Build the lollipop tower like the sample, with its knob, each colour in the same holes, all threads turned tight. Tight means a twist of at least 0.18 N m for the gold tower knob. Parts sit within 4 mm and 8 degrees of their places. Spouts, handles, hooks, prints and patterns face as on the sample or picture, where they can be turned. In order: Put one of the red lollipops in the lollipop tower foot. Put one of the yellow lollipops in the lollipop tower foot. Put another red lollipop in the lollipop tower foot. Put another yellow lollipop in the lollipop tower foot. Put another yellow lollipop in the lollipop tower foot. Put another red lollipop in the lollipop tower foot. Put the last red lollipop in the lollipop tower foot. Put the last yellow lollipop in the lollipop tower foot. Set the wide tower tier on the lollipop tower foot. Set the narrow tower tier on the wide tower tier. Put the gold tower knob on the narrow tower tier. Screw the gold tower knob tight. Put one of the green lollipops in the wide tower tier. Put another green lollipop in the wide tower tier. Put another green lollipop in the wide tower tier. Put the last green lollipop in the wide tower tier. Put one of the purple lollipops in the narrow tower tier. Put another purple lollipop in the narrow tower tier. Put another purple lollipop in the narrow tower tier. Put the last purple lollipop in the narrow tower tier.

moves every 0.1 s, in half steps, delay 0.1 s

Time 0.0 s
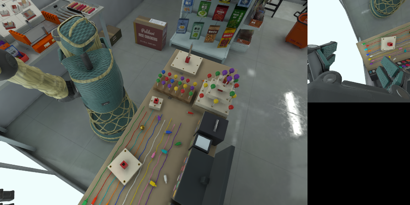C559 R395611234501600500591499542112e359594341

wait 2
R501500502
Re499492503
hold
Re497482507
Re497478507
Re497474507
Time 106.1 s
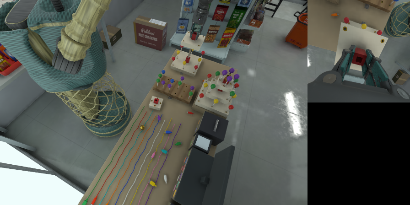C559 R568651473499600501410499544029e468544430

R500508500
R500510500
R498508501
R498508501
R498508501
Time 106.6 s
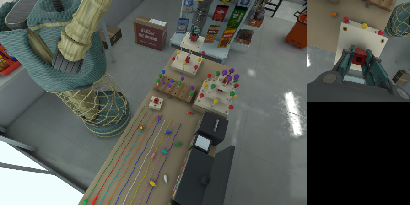C559 R568653473499600501410499544029e469544430

R500510500
R499508498
R499508498
R500504500
hold
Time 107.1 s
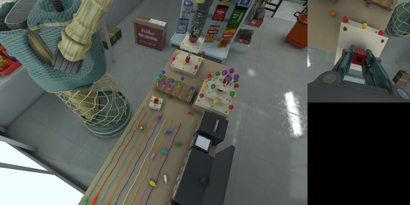C559 R568656473499600501410499544029e470545430

hold
hold
R498510501
R498524501
R500540500
R500548500501500502500
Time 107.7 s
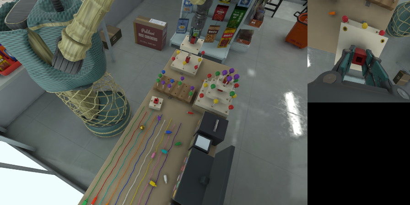C559 R568659473499600501410499544029e471546431

R500552500
R497552499
R497552499
R498552501
R498550501
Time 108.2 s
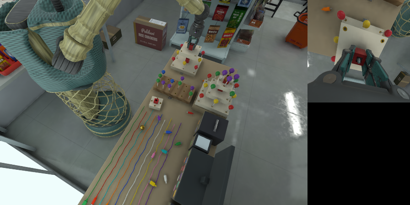C559 R568673473499600501410498544029e476552432

R498546501
R498534501
R498520501
R498510501
hold
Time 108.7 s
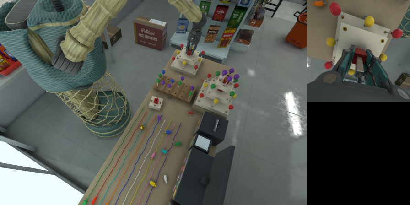C559 R568684473499600501410499544029e480557433

R500500500
hold
hold
R498500501500500500510
hold
hold
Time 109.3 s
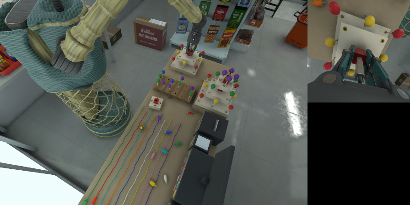C559 R568685473499600501410498544029e480557433

hold
R499494498
R499480498
R497458492500498500514
R493434481
